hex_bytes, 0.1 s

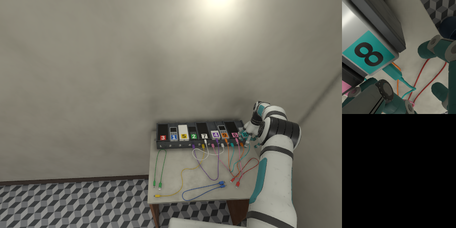R 498 823 619, -3 99 -14, 2 -14 -99, 75, tips 0 28 100, 46 -14 145, 32 44 148, -31 44 148, -32 -14 145. Base. Camera 922, 0 69 73, 100 0 0

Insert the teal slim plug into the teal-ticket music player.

7FE86E7638008008005D98008008008457E97FA8338417F27D08407F17A680A806800800800
